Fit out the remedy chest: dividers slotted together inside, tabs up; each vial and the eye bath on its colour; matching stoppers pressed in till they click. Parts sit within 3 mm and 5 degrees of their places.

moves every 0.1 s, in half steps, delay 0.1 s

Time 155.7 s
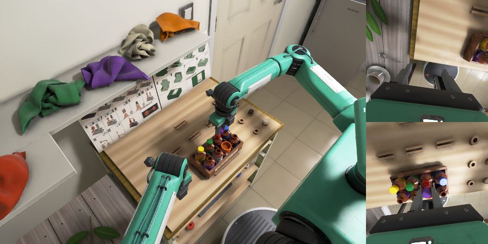C552 R530701386500600501574499568024e607652441 L485696317501600500573499568080e463633228

R456500401
R459508406
R470520430
R483526459498500501500
R494518483
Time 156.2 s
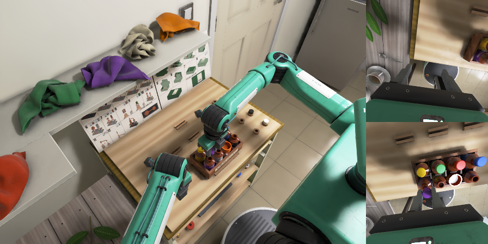C552 R519704364500600501574499568024e586651429 L485696317501600500573499568080e463633228

hold
hold
hold
hold
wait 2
R505498502
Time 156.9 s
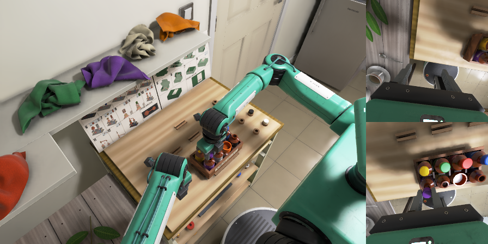C552 R518705362500600500574500568024e584653428 L485696317501600500573499568080e463633228

hold
hold
hold
R504510499
R504520501503500501500
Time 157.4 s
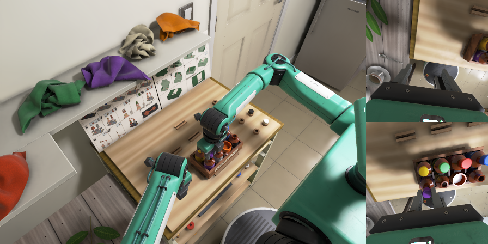C552 R518705363500600500574500568024e585653428 L485696317501600500573499568080e463633228

R504522501
R502518499
R502518499
R502520499
R504522501
